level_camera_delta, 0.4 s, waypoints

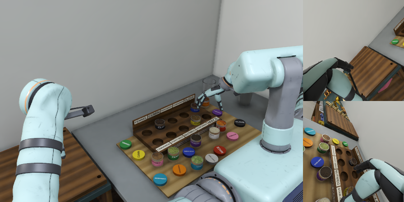R 247 624 959, 0 100 0, -97 0 23, 81, tips 13 -10 103, 18 89 104, 3 90 105. L -248 426 499, 0 100 0, 60 0 -80, 81, tips 13 10 103, 18 -89 104, 3 -90 105. Base. Camera 810, -1 52 85, 100 2 0

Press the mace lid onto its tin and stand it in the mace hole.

R520520450499485501500t500500500i500500500m500500500 L500500499500500500500 B500500500
